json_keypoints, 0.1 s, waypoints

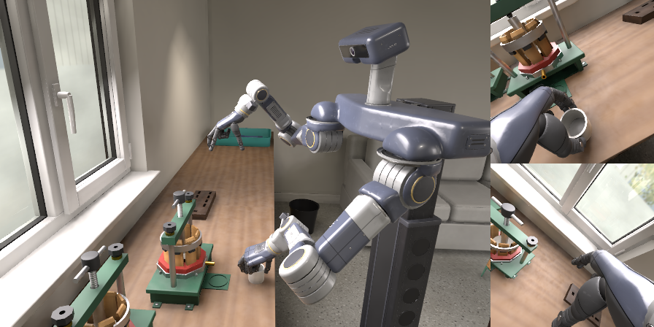R 393 -380 401, 1 0 -100, 99 -17 1, 96, tips 15 -12 123, 23 104 125, 6 106 126, -10 41 66, -21 39 59. L 334 -117 41, -8 -24 -97, -95 32 0, 48, tips 15 -14 125, 24 -77 126, 6 -78 126, -10 -41 64, -21 -39 58. Base. Camera 576 818 735, -20 -93 -31, -98 21 1
{"right": {"points": [392.3, -379.5, 521.5, 335.8, -369.6, 401.2, 450.1, -389.5, 401.8], "thumb": [15.2, -12.0, 123.1], "index": [23.4, 104.4, 124.8], "middle": [6.4, 106.2, 125.6], "ring": [-9.8, 40.6, 65.9], "little": [-21.0, 39.3, 59.4]}, "left": {"points": [343.8, -87.8, 157.0, 301.9, -106.0, 40.9, 366.7, -127.9, 41.1], "thumb": [15.1, -14.1, 124.6], "index": [23.9, -77.2, 125.7], "middle": [6.2, -77.7, 125.5], "ring": [-9.8, -40.6, 64.2], "little": [-21.2, -39.0, 58.4]}, "base": [0.0, 0.0, 0.000]}

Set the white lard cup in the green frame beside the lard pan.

{"right": {"points": [392.3, -379.7, 521.4, 335.7, -369.8, 401.1, 450.0, -389.8, 401.7], "thumb": [15.8, -11.7, 123.3], "index": [23.4, 106.3, 125.0], "middle": [6.3, 106.6, 125.7], "little": [-20.8, 39.3, 59.5]}, "left": {"points": [343.7, -88.8, 160.2, 309.5, -108.8, 43.9, 359.4, -125.6, 44.0], "thumb": [16.2, -28.2, 122.6], "index": [23.0, -70.7, 124.6], "middle": [6.5, -71.0, 123.5], "ring": [-9.8, -40.6, 62.8], "little": [-21.1, -39.0, 57.5]}, "base": [0.4, 0.0, 0.001]}
